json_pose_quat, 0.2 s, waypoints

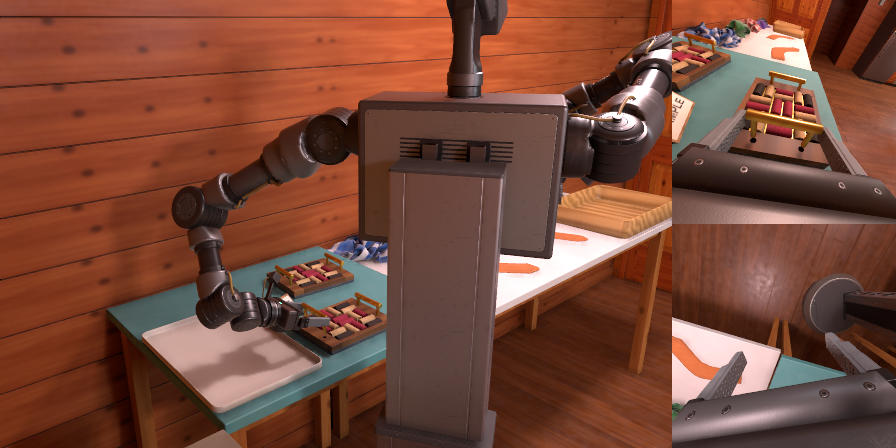R 440 -180 287, 0 0 -100, -100 -1 0, 110. L 188 371 79, 80 -49 -34, -52 -85 0, 99. Base. Camera -1057 -129 766, 90 31 -32, 32 -95 -1
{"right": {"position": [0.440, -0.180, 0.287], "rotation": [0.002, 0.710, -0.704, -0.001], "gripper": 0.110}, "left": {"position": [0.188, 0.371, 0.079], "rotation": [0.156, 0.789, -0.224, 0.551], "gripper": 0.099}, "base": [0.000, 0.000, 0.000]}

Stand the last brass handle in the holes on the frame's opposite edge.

{"left": {"position": [0.188, 0.371, 0.078], "gripper": 0.090}}
